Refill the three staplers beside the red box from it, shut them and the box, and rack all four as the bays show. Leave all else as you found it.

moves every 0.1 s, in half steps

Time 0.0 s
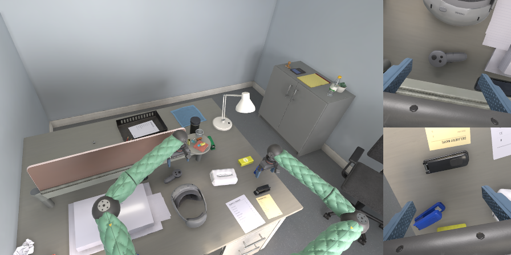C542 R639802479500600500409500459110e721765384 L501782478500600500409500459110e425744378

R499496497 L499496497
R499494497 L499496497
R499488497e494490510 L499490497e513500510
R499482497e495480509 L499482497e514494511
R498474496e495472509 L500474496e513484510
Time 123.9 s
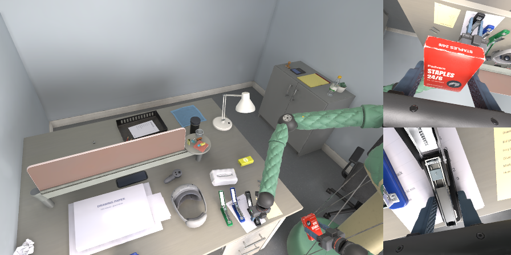C542 R620834420500600499595500531035e669730527 L665770380468553579408500462070e755694245

R493498531
R493496531
R491496530
R492498528
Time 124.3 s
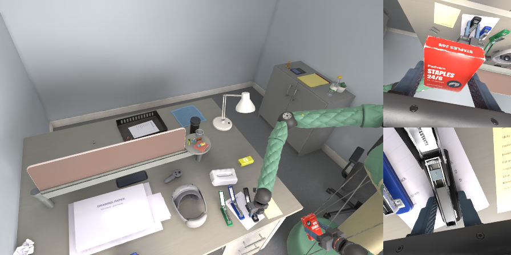C542 R618834426500600499595500531035e671729532 L665770381468553579408500462070e755694245

R495498523
R498496515
hold
hold
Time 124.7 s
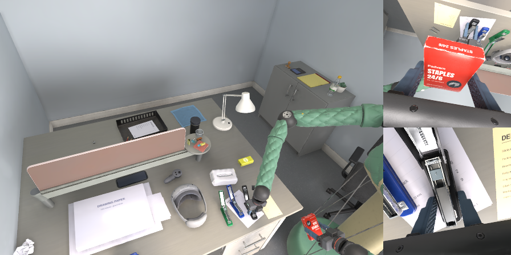C542 R617834430500600499595500531035e671729534 L665770380468553579408500462070e755694245

hold
hold
hold
L503496507
hold
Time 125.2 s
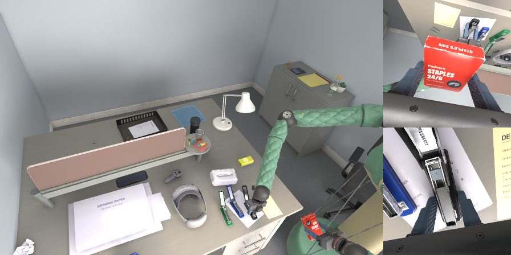C542 R617834430500600499595500531035e671729534 L665770381468553579408500462070e755694245

hold
hold
R502496501502500501512
hold
R502496501500500500500
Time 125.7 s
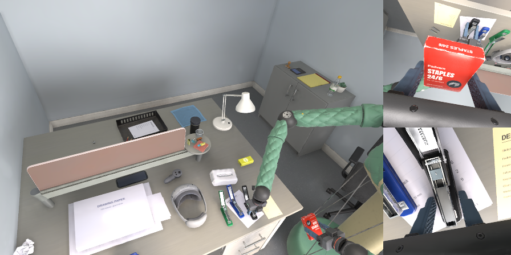C542 R617834429500600500595500531038e671729534 L665770381468553579408500462070e755694245

hold
hold
hold
R502492501
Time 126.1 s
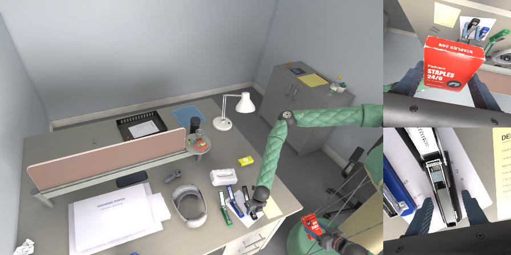C542 R617834429500600500595500531047e671729534 L665770381468553579408500462070e755694245

R502486501
R502474504
R502458504
R500444504e490472501
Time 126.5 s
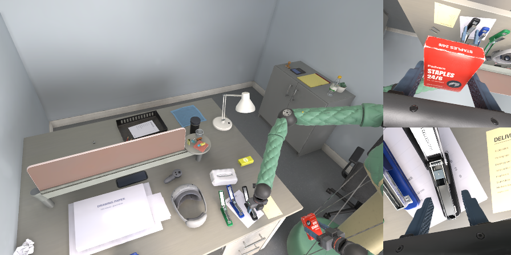C542 R617827430500600500595500531047e671727535 L665770381468553579408500462070e755694245

R499436509
R498434515
R495434523
R496448521
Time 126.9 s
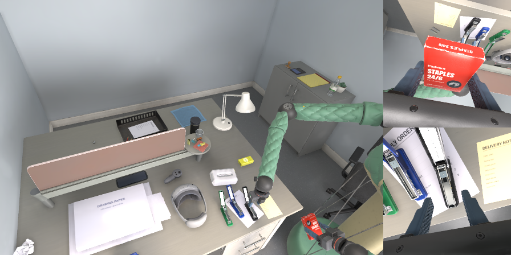C542 R616814433499600500595501531047e670719541 L665770381468553579408500462070e755694245

R497462517
R500478507
hold
hold
hold
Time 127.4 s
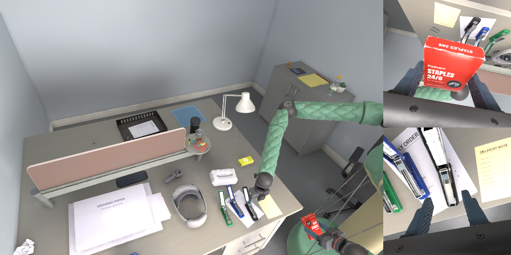C542 R616811434500600500595500531047e670716543 L665770381468553579408500462070e755694245

hold
hold
hold
hold
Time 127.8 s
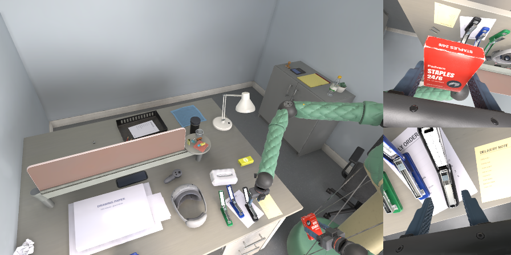C542 R616811434500600500595500531047e670716543 L665770381468553579408500462070e755694245

hold
hold
hold
hold
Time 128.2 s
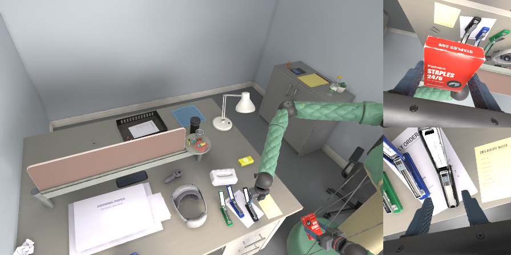C542 R616811434500600500595500531047e670716543 L665770381468553579408500462070e755694245

hold
hold
hold
hold
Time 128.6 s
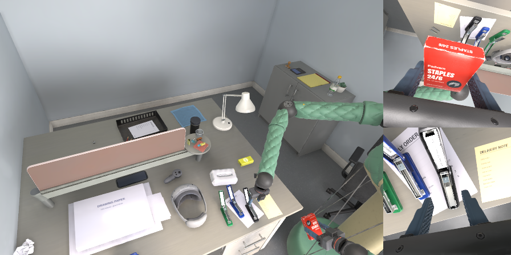C542 R616811434500600500595500531047e670716543 L665770381468553579408500462070e755694245

hold
hold
hold
hold
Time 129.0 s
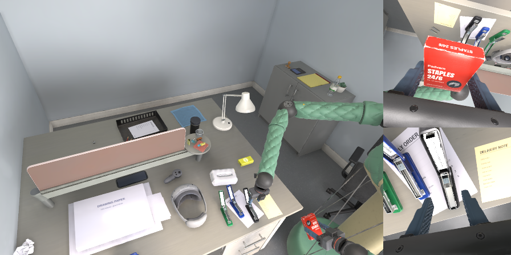C542 R616811434500600500595500531047e670716543 L665770381468553579408500462070e755694245

hold
hold
hold
hold
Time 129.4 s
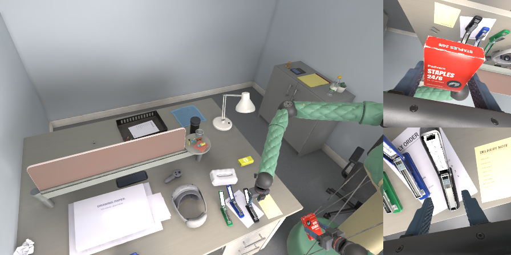C542 R616811434500600500595500531047e670716543 L665770381468553579408500462070e755694245

hold
hold
hold
hold
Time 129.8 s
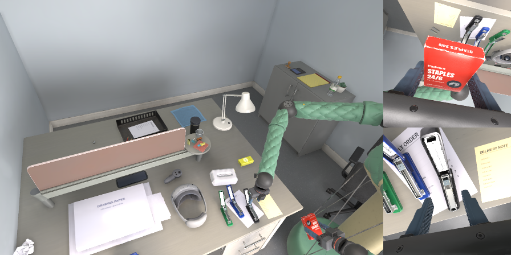C542 R616811434500600500595500531047e670716543 L665770381468553579408500462070e755694245

hold
hold
hold
hold
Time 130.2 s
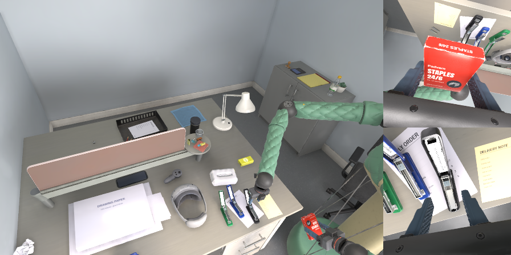C542 R616811434500600500595500531047e670716543 L665770381468553579408500462070e755694245

hold
hold
hold
hold
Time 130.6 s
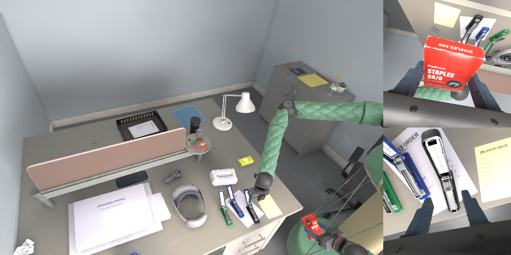C542 R616811434500600500595500531047e670716543 L665770381468553579408500462070e755694245

hold
R507512492
R510528480e493518465
R514546466500498500500
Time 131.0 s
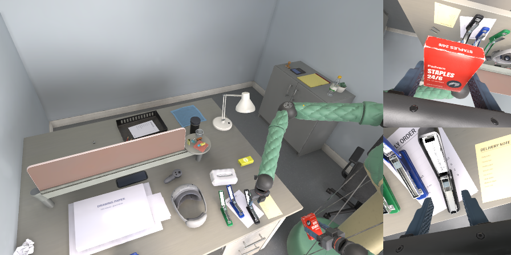C542 R617814432500600500595500531047e669718541 L665770381468553578408500462070e755694245

R517558457
R516562465500498500500
R511554478
R507548492
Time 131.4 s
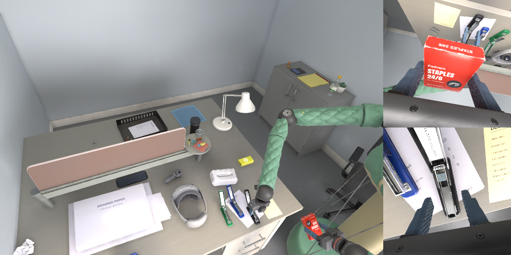C542 R619827425500600500595500533047e669726532 L665770381468553579408500462070e755694245

R505540499e502526473
R502528504
R499512502
R502504501
